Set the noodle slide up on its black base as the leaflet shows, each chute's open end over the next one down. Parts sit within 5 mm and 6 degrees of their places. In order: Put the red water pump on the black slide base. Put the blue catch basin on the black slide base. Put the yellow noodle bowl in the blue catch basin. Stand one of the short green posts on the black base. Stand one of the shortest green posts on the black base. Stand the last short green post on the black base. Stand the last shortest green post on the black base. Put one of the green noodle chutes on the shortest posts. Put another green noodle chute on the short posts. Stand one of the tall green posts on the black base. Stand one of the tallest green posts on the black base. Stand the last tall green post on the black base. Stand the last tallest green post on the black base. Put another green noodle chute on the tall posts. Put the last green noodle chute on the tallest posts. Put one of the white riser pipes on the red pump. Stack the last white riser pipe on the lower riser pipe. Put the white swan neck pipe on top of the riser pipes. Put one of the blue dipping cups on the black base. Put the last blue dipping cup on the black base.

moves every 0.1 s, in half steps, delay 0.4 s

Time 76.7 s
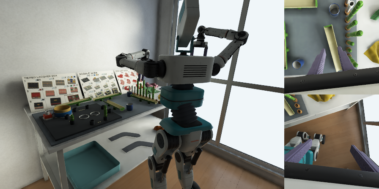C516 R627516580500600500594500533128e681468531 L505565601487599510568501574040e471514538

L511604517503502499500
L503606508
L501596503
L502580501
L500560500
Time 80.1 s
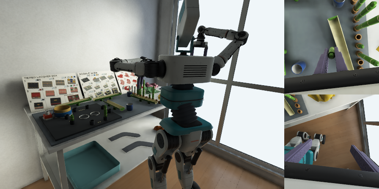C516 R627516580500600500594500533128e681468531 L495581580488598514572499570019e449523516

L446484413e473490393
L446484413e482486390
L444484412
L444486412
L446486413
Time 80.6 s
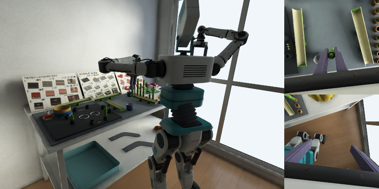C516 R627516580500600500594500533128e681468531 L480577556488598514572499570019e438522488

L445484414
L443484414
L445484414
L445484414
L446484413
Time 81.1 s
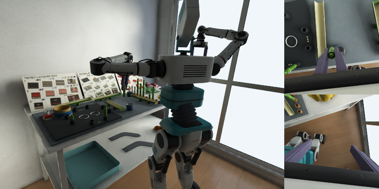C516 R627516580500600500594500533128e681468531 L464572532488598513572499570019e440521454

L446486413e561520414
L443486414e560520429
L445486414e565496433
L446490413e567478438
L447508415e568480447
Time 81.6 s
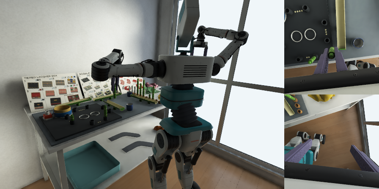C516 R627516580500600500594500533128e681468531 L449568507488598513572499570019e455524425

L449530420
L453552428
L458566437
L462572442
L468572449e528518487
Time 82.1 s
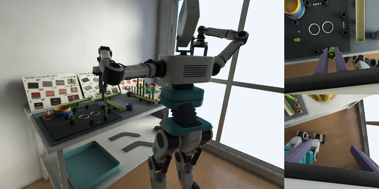C516 R627517580500600500594500533128e681468531 L434567484488598513571499570019e473522408

L480560464e518516492
L489544483e510512495
L496522494
hold
hold
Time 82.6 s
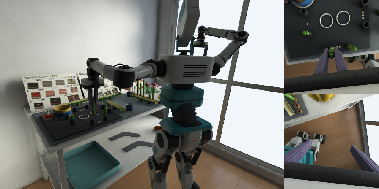C516 R627516580500600500594500533128e681468531 L423586468488598513572499570019e482526404

hold
hold
hold
L502502501
L502506501
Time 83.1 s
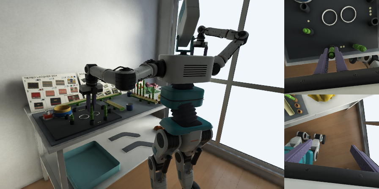C516 R627516580500600500594500533128e681468531 L422590466488598513571500570019e483527403

L503510499
L500510500
L500510500
L500512500
L500512500
L501512503
L501512503
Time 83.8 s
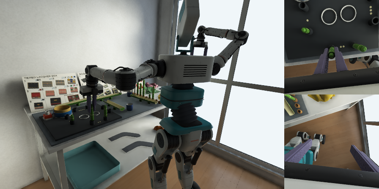C516 R627516580500600500594500533128e681468531 L423592466488598513572500570019e483527403

L501512503
L501510503
L501510503
L501512503
L501512503
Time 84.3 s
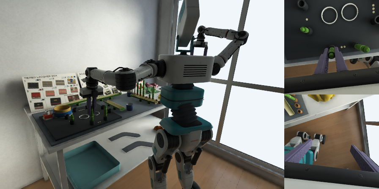C516 R627516580500600500594500533128e681468531 L423596466487598512571501570019e483528403

L501510503
L501510503
L501508503
hold
hold
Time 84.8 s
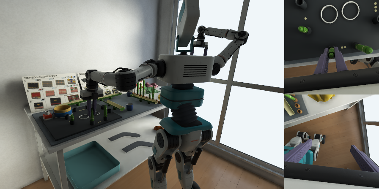C516 R627516580500600500594500533128e681468531 L423599466488598512571500570019e483528403

L500500500500500500500
hold
hold
hold
L500500500500500500515
hold
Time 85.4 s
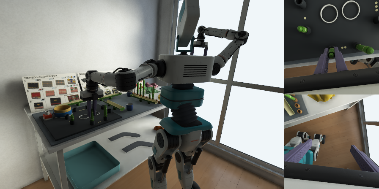C516 R627517580500600500594500533128e681468531 L423599466487598512571501570019e483528403

hold
hold
hold
hold
hold
hold
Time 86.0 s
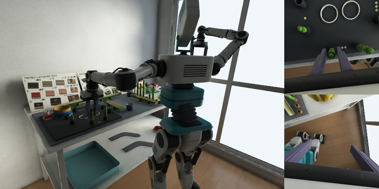C516 R627516580500600500594500533128e681468531 L423599466487598512571501570034e483528403

hold
hold
hold
hold
hold
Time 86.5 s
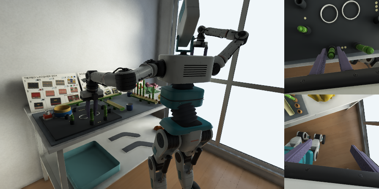C516 R627516580500600500594500533128e681468531 L423599466487598512571501570034e483528403

hold
L501480503501502498506
L501456503
L502436501500500500500e497486501
L503428503e497492501
L510436513
L519452529
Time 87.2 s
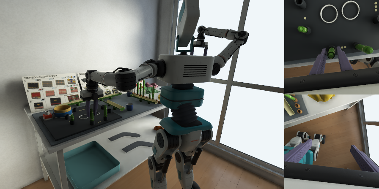C516 R627516580500600500594500533128e681468531 L423596466488598513572500569034e483526403

L535472552499500497500
L553486574497500497500
L561494581e451494526
L562496584499500497500e444500534
L561496586499500497500e435494546
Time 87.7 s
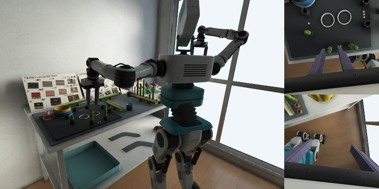C516 R627517580500600500594500533128e681467531 L426580471488598512572500570040e480523405

L561498586499500497500e429492556
L562498584500500496500e426498568
L562496584500500496500
L562496584499500497500
L561496586499500497500
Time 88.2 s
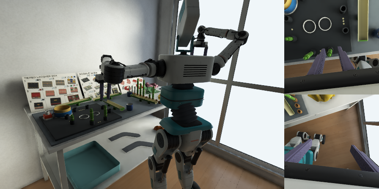C516 R627516580500600500594500533128e681468531 L441578491489599510572501570040e467521413

L563496587499500497500
L563496587499500497500
L561498586499500497500
L561498586499500497500
L562496584499500497500
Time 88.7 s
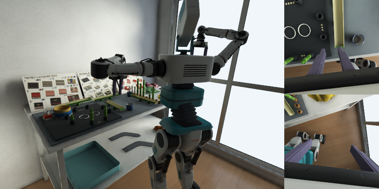C516 R627516580500600500594500533128e681468531 L459577515492599508572500569040e446520437

L564496585500500496500e500500627
L563496587500500496500e512498623
L561496586499500497500e523500618
L562496584e530498610
L562496584499500497500e539496603
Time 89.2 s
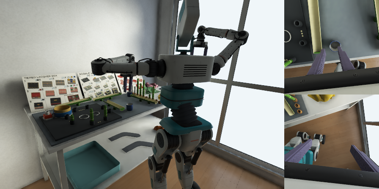C516 R627516580500600500594500533128e681468531 L476577539494600506572501570040e437522475

L562498584e545496595
Re502500501 L561498586501502498500e551494589
L561496586501502498500
L562496584499500497500
L561496586
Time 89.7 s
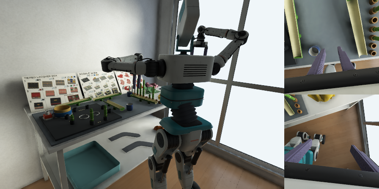C516 R627516580500600500594500533128e681467531 L495575565496600503571501570040e447521513

L561496586501500496500
L560502583501500496500
L555514579501500498500
L544544564
L532574545501502498500
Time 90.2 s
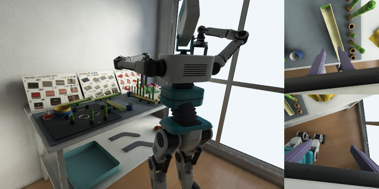C516 R627516580500600500594500533128e681467531 L513574589498600501572501570040e466520535

L517592528
L507598516
L503590508
L499576504
L499558502
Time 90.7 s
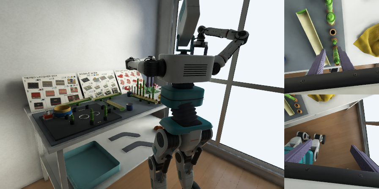C516 R627517580500600500594500533128e681467531 L525583605500600499572501570040e482523544

L500542500
L500522500
hold
hold
hold
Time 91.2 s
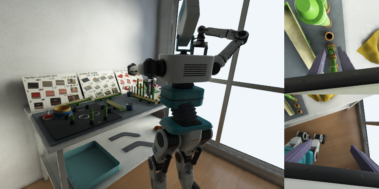C516 R627516580500600500594500533128e681467531 L526606607500600500572500570040e485534545

hold
hold
hold
hold
hold
L500500500500500500460
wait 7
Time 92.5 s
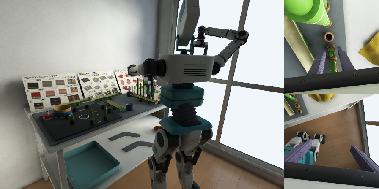C516 R627516580500600500594500533128e681467531 L526609607500600500572500569030e485535544

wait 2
L502478501
L500454500
L493444495
L481444484
L456452464
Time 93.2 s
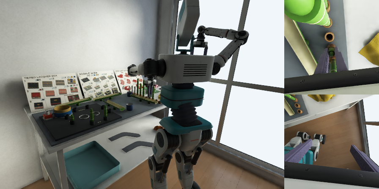C516 R627516580500600500594500533128e681467531 L526608607500600500572500569019e484534545

L433464446
L421476437
L417486431
L417494431
L417498431
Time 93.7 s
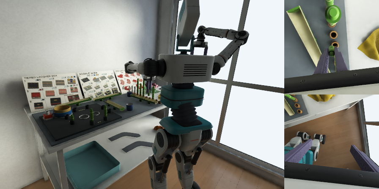C516 R627517580500600500594500533128e681467531 L519594601500600501572499569019e472528539

L417498431
L417498431
L417498431
L416498433
L416498433
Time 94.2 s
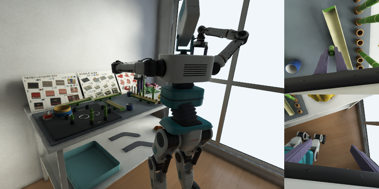C516 R627516580500600500594500533128e681467531 L496591583500600501572499569019e451528518

L417496431
L417496431
L416498433
L416498433
L416496433
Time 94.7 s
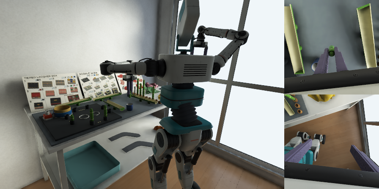C516 R627516580500600500594500533128e681467531 L473590564500600501572499569019e439527493

L417496431
L417498431
L418500434
L418500434
L416498433
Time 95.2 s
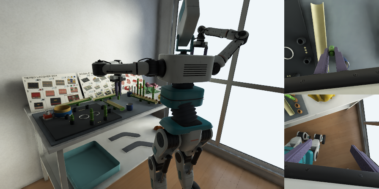C516 R627516580500600500594500533128e681467531 L449589545500600501572499569019e437524468

L417500431e515496450
L417502431e513498456
L416500433e512496464
L416500433e509496471
L417504431e506498479
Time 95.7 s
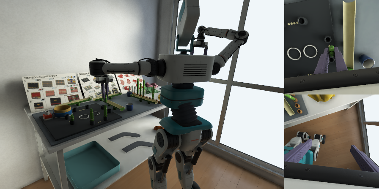C516 R627516580500600500594500533128e681468531 L426589526501600500572499569019e441521451

L417506431e505500487
L418506434
L418506434
L416506433
L420510435
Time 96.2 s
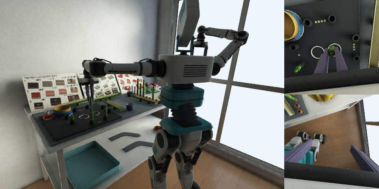C516 R627516580500600500594500533128e681468531 L405590509501600500572499569019e443521444

L427516440
L446522458
L468528477
L488520493
L496506499
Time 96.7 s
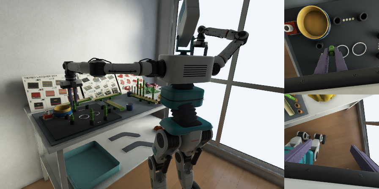C516 R627516580500600500594500533128e681468531 L380592488501600501572499570019e442521447

hold
hold
hold
L502504501
L504508501
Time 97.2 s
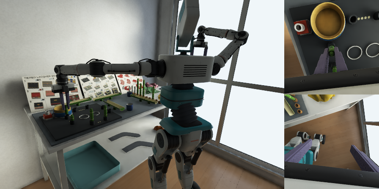C516 R627516580500600500594500533128e681468531 L374597483500600500572500569019e441522450

L502510501
L500510500
L500512500
L500512500
L499512502
L501514503
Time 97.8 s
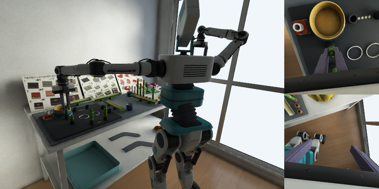C516 R627516580500600500594500533128e681468531 L374599484500600500572500569019e441522450

L501512503
L501510503
L501510503
L501512503
L501512503
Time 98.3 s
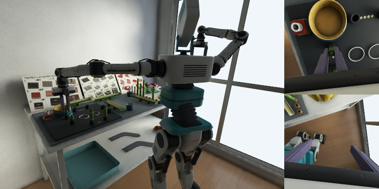C516 R627516580500600500594500533128e681468531 L374602483500600500572500570019e441523450

L501512503
L501512503
L501510503
hold
hold
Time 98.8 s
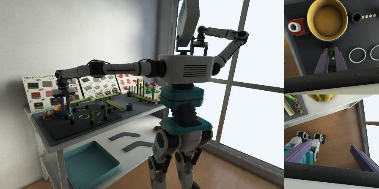C516 R627516580500600500594500533128e681468531 L374605483500600500572500569019e440523451

L500500500500500500500
hold
hold
hold
hold
L500502500500500500515
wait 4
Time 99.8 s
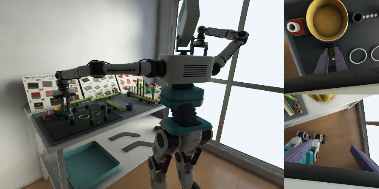C516 R627516580500600500594500533128e681468531 L374606483500600500572500569019e440523451

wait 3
L499478502500500500540
L503454503
L507446505
L511448511
L528456528
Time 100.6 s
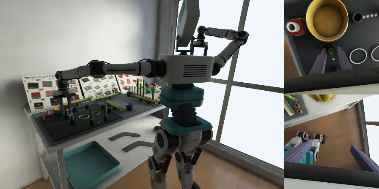C516 R627516580500600500594500533128e681468531 L374606483500600500572500569034e440523451

L550468549501502498500
L566480562
L572490569500502500500
L575496572500504500500
L575496572501504498500
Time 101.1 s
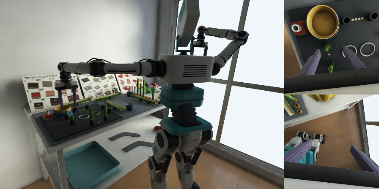C516 R627516580500600500594500533128e681468531 L381591490500600500572500569074e442521446

L575498572
L575502572501502498500
L575506572501504498500
L575506572501504498500
L575508572501504498500
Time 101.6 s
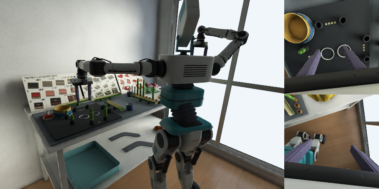C516 R627516580500600500594500533128e681468531 L401589510499600500574501567074e442520446

L575512572
L573516571501504498500
L574518569e487512555
L571524566500502500500e491512561
L563528563500502500500e494512560
